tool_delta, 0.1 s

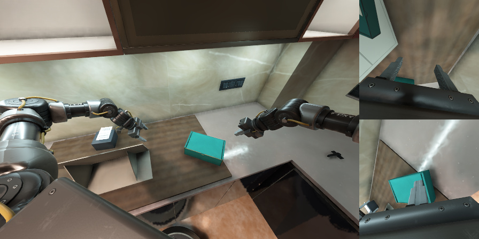R 328 514 453, -30 87 39, 82 44 -37, 0. L -224 589 513, 39 89 22, -5 -22 97, 78. Base. Head 22 42. Camera 705, 0 67 74, 100 0 0

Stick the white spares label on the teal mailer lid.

R490493504500498498501 L560513472503508494500 B500500500
